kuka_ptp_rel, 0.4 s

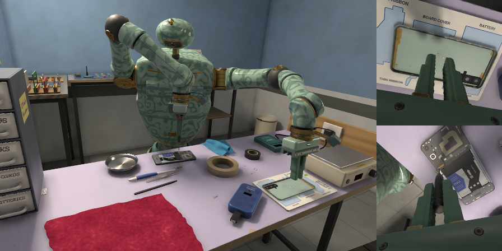R joints 153 -1 -126 104 -65 63 156, 462 14 94, 1 -1 -100, 99 -13 1, 11. L joints 124 37 -121 57 -96 86 14, 703 367 54, 11 3 -99, 40 -92 2, 12. Torso joints 140. Base. Camera 1282 -34 419, -94 9 -34, 8 100 5

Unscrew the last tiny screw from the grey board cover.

R: PTP_REL {A1 -1.71, A2 1.03, A3 1.44, A4 -0.10, A5 -2.87, A6 1.79, A7 -15.88}
R: GRIP(0.0)
L: PTP_REL {A1 -0.01, A2 -0.04, A3 0.00, A4 -0.05, A5 0.01, A6 0.02, A7 -0.02}
